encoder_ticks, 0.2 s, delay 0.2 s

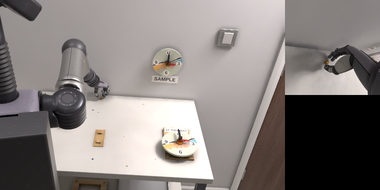R joints 110 6 -7 70 -59 -29 104, 606 -314 21, 0 0 -100, 50 -87 0, 22, tips 13 22 104, 20 57 105, 5 57 105, -9 34 55. Torso joints 785. Base. Camera -627 -185 830, 81 -23 -54, -24 -97 6
3296,2113,1969,2845,1374,1720,3229,22,13,22,104,20,57,105,5,57,105,-9,34,55,785,0,0,2048

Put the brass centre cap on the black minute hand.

3280,2109,1964,2837,1374,1727,3238,21,13,24,104,20,55,105,5,55,105,-9,34,54,785,0,0,2048
